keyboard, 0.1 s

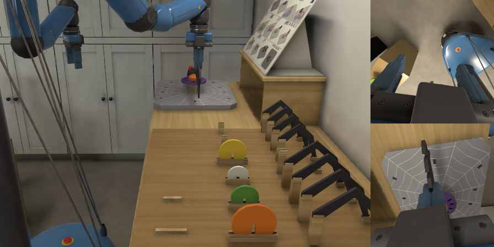R 50 312 1323, 0 100 -2, -100 -1 -6, 5. L -465 344 1489, 0 100 1, 55 1 -84, 94. Base. Camera 470, 0 38 92, 100 -1 0

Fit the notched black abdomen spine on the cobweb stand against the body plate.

R> a3 f4 w6 x5
